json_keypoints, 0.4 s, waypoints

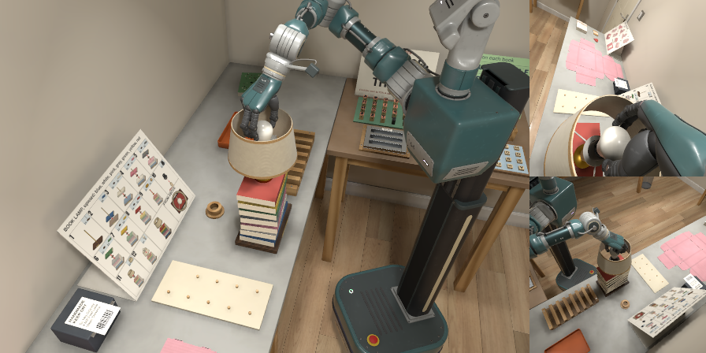R 496 -118 394, -2 1 -100, 87 49 -1, 50, tips 14 13 125, 24 78 126, 6 79 126, -10 42 58, -22 41 52. Base. Camera 690 729 1054, -16 -70 -69, -97 24 -1
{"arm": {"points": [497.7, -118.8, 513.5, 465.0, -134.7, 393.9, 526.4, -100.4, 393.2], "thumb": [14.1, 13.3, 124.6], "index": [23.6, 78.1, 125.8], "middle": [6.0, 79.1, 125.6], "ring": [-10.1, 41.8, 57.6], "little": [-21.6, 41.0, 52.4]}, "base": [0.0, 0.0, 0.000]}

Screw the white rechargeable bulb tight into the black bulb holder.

{"arm": {"points": [498.1, -116.2, 511.5, 470.3, -106.5, 392.0, 522.1, -124.6, 391.1], "thumb": [16.4, 17.3, 124.6], "index": [23.6, 77.0, 125.7], "middle": [6.1, 74.6, 124.3], "ring": [-9.8, 40.9, 60.7], "little": [-20.7, 40.0, 54.7]}, "base": [-0.4, 0.0, 0.000]}
